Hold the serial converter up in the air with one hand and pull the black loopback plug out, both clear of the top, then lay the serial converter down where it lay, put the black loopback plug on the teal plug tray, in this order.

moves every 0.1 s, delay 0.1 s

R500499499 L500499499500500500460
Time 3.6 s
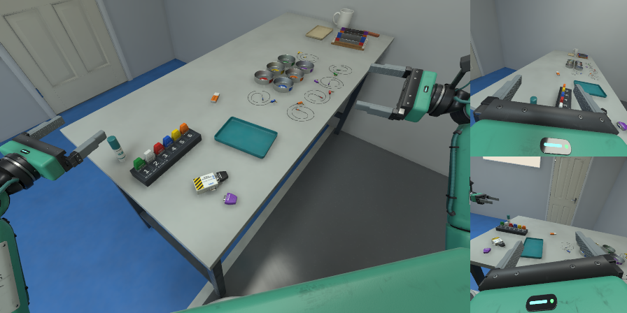C551 R577576368414507551546468583110e620633270 L410586345536508593593505464110e395650231

L503500498499501501500
L508502498497503503500
L516506496494506505500
L524510495491510508500
L530512493489512510500
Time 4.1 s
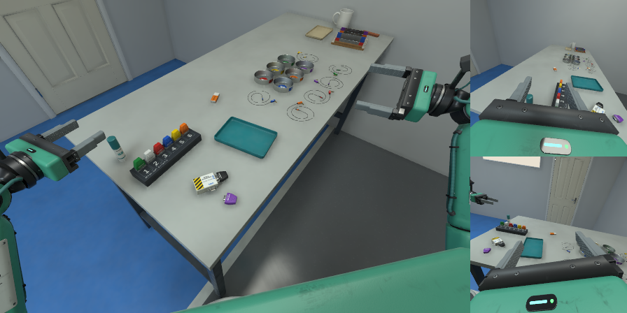C551 R577576368414507551546468583110e620633270 L417589344542518589589508456070e390648233

L532512493488512510500
L532512493488512510500
L532513492488513510500
L531514492488513510500
L531514492488513510500e492487529
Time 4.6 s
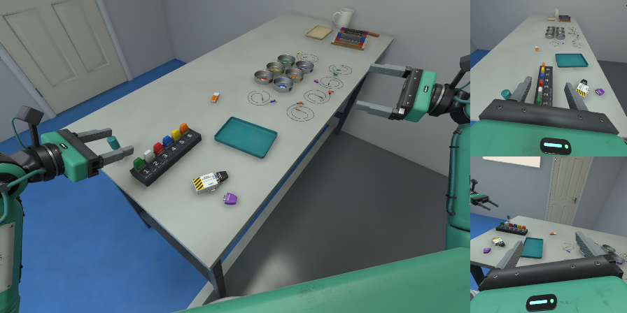C551 R577576368414507551546468583110e620633270 L432596341554542573577512437070e382642241

L531514493489512511500
L532515493489512510500
L532517492488513510500
L532518492488513510500
L532520492488512510500
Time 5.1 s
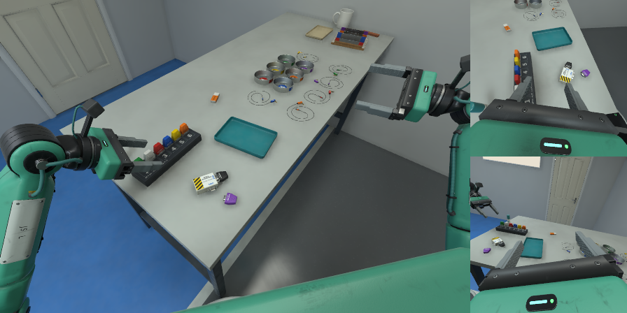C551 R577576368414507551546468583110e620633270 L451605337557568546556509418070e380634259

L532523493488512510500e516494530
L531527494489511510500e518498526
L530530495491510509500e519500520
L523528497493508506500
R499498498 L515521498496505503500
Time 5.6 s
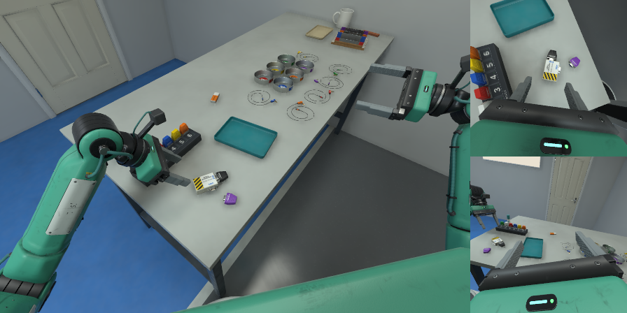C551 R577576368414507551546468583110e620633270 L466620335551583522539501408070e388633271

L506514499
L502507499
L500502499
hold
hold
hold
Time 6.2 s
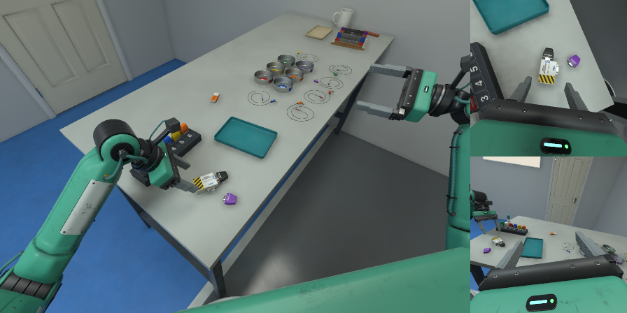C551 R577576368414507551546468583110e620633270 L468624335551584521538500407070e389634270

hold
hold
L498498498
hold
L499499499
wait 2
L501504500
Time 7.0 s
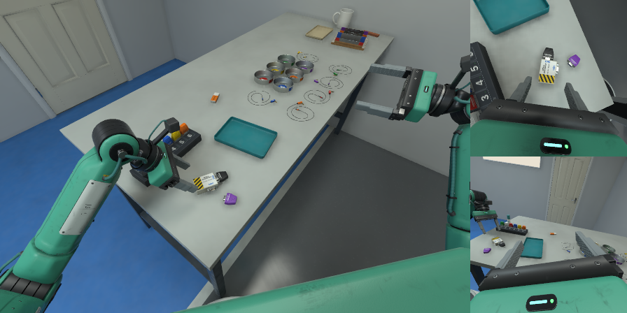C551 R577576368414507551546468583110e620633270 L468624335551584521538500407070e389634270

L503512501
L506521503
L508527504500499500500
L508525504e509510492
L506518503500499500500
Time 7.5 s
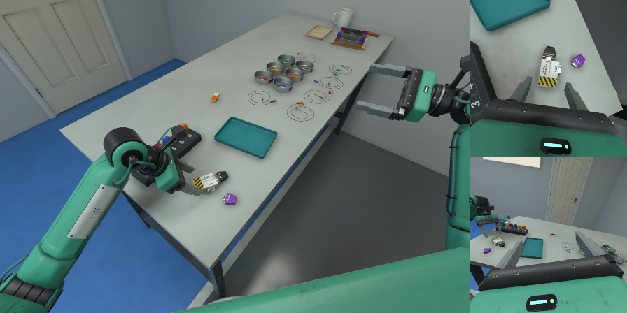C551 R577576368414507551546468583110e620633270 L471633336550584521538500408070e391637266

L504511501
L501506500
L500502500
hold
hold
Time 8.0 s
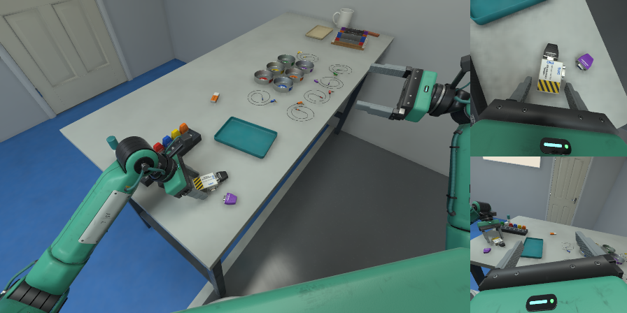C551 R577575368414507551546468583110e620633270 L473638337550584521539500408070e393638265

R498499498500500500460 L499499499500500500460
R493501497500499498460 L499499499500500500460
R485503495500498495460 L499499499500500500460
R473506491500496490475 L499499499500500500460
R462509488499494486500 L500499499500500500490
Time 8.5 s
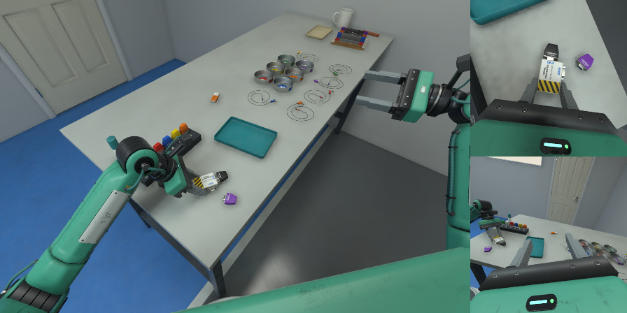C551 R573577367414511549543466584056e621631270 L473638337550584521539500408044e392638265

R454511485499493483500 L500500499500500500490
R451512484499492482500 L499498499500500500490
R451512484499492482500e509481521 L499492499
R451513484499492482500 L499482499501500500500
R450513484499492482500 L500470501505502501500
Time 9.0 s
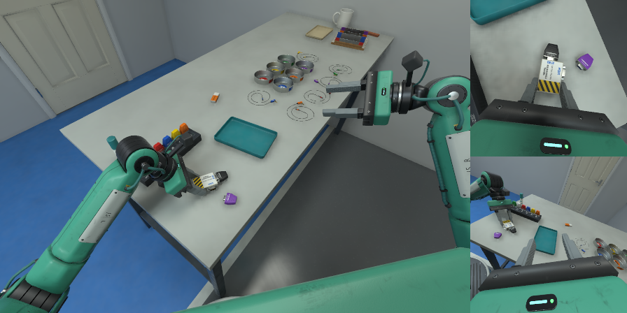C551 R549583361416539538520459589056e627622279 L473636337550584521539500408044e393637267

R449514483499492482500 L501460503510504503500
R449514484499492483500e484486543 L504458508513506505500e502484526
R448514484499492483500e473491548 L506460511515507505500e504484526
R447514485499492483500e465493549 L508466514516507505500e504485524
R448514486500493484500e460495546 L509472515515506505500
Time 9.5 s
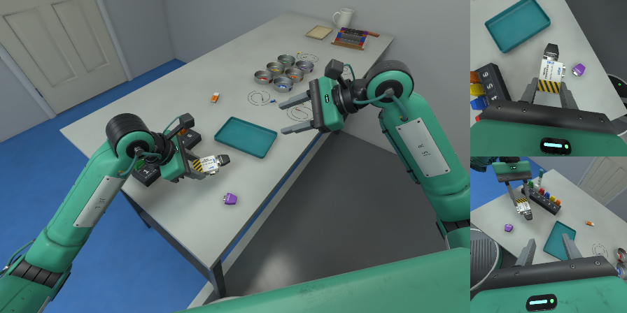C551 R522592353428565525494459591056e618615301 L475617341546582534530521407044e393629279

R451514487500494487500e457498539 L508480511511505504500
R456514489500495490500 L505486507508504502500
R467511492500497493500 L502493503505502501500
R478507495 L501496501
R489503497500499499500
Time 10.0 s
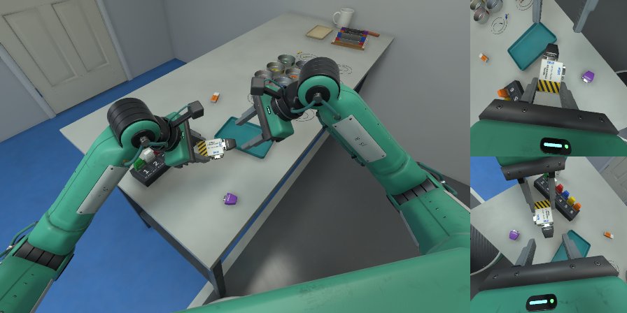C551 R501599349440578519479462590056e601614315 L478609346545578543522537410044e395626284

R495502498
hold
hold
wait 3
R500498498
L501499499
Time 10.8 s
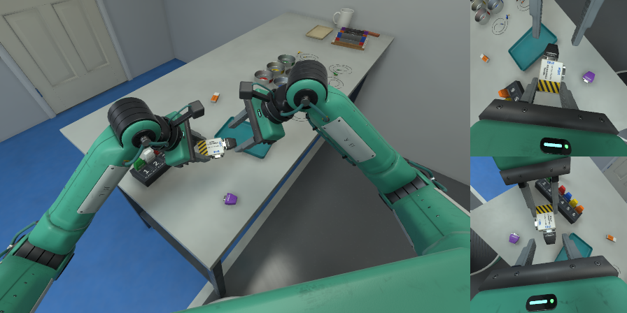C551 R499600349440578518478462590056e600615315 L478609346545578543522537410044e394626284

hold
hold
hold
R497504501
R494509503499501500500
R491513504
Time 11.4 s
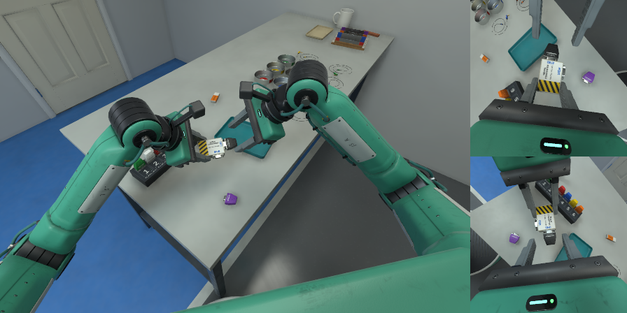C551 R498601349440578518478462590056e599615315 L478609346545578543522537410044e395626284

R490514504
R492512503
R495508502500501500500
R497504501
R498502500
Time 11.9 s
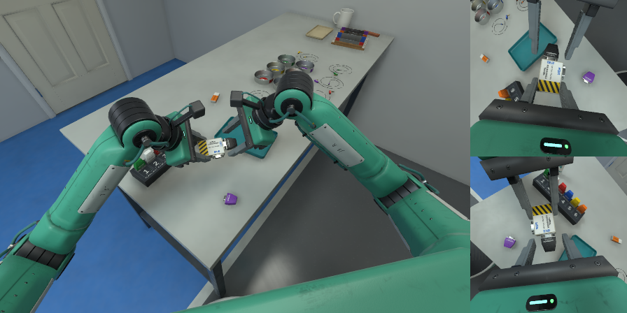C551 R494607351441578518480463591056e597618314 L478609346545578543522537410044e395626284

hold
hold
hold
R500499499500500500460
R500499499500500500460
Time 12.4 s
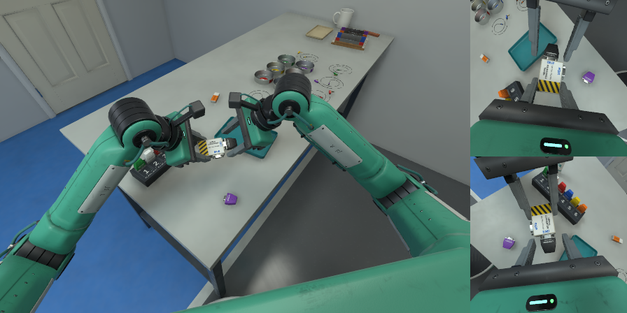C551 R494608351441578518480463591044e597618314 L478609346545578543522537410044e395626284

R500499499500500500460
R500499499500500500490
R502499499500500500490
R504499500501500500490
R507499501
R509499502
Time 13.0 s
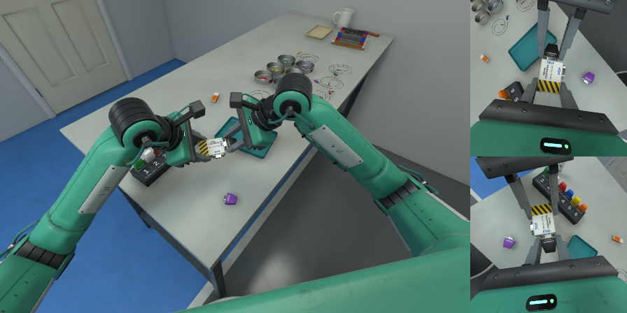C551 R494608351440578518479463591030e598618314 L479609346545578543522537410044e395626284

R512500503
R514499504500501499500
R514499503
R514499502
R511499502
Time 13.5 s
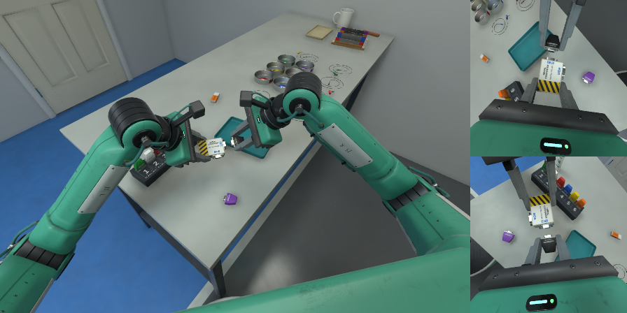C551 R501608353441578518480463591030e604617311 L478609346545578543522537410044e395626284

hold
hold
hold
hold
R500500502499503500500e496504499 L499503497498499499500
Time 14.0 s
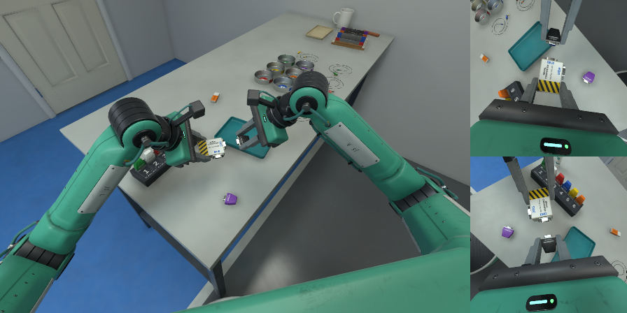C551 R503608354441578518480463591030e605616311 L478609346545578543522537410044e395626284

R501502507498506501500 L497507494496498498500
R501503514496510501500 L494514491492496497500
R502504519494514501500 L493520488488495496500
R502504522493516501500 L492525487486494495500
R502505522493517501500 L492527486485494494500
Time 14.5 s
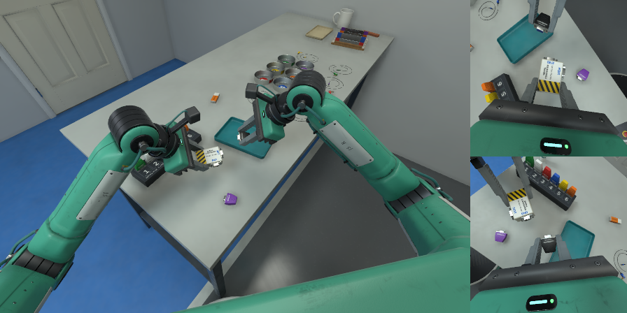C551 R504610362443579523499471596030e602618311 L476618342547582533530520407044e394630278

R502505522493517501500 L492529486486494495500e500516479
R503506522493517501500 L493531488487494496500e501516479
R503507522493517501500 L495531492491496497500e500514480
R503507522494517501500 L498528496
R503508522494517501500 L499521498
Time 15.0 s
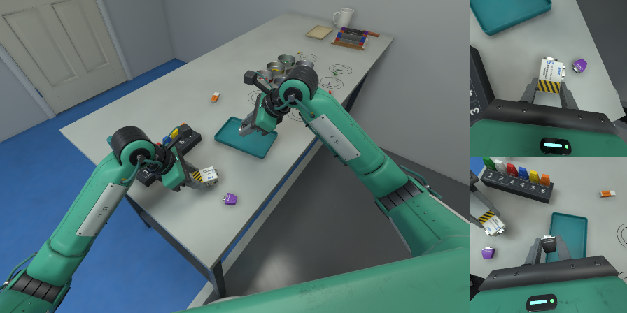C551 R505614374449581529529484594030e598619313 L473634337550584521538500408044e393637268

R503509522493516501500 L500513499500499500500
R503511522493516501500 L500507499
R503512522494517501500 L500503499
R502515520494516501500
R502518517494514501500
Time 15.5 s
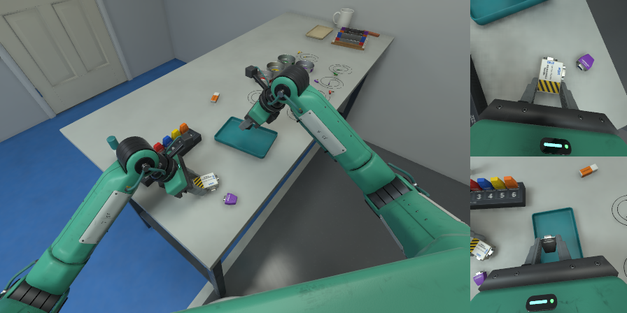C551 R507620385457584533556497583030e592620315 L473638337550584521539500408044e393638265

R502517511496509501500
R501513505499505501500e494507496
R500507501500502500500
R500503500
hold
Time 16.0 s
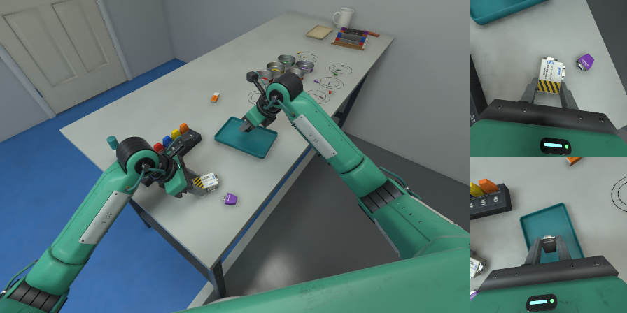C551 R508627389459585533563500577030e590623314 L473638337550584521539500408044e393638265

hold
hold
L500500499500500500526
hold
hold
hold
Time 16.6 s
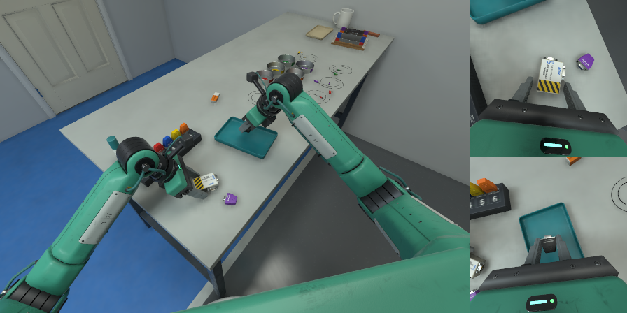C551 R508627389459585533563500577030e590623314 L473638337550584521539500408070e393638265

R500502499 L499495499
R500508499 L496489498
R500514499 L492479496
R500518499 L489468493
R500517499 L485461488e492489511
